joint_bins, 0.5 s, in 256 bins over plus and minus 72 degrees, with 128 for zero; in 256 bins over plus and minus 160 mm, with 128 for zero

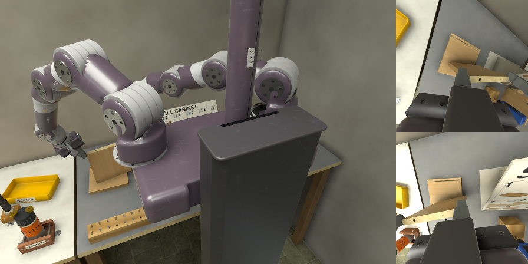R joints -41 89 11 27 -8 37 43, 536 199 991, 27 13 -95, 7 -99 -12, 0. L joints 35 61 43 44 49 37 -64, 508 384 989, 33 -32 -89, 14 -92 38, 0. Torso joints 969. Base. Camera -429 237 1659, 76 -31 -57, -39 -92 -2

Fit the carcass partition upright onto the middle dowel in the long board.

129 119 135 134 128 123 127 0 129 127 128 129 127 129 128 0 128 128 128 128
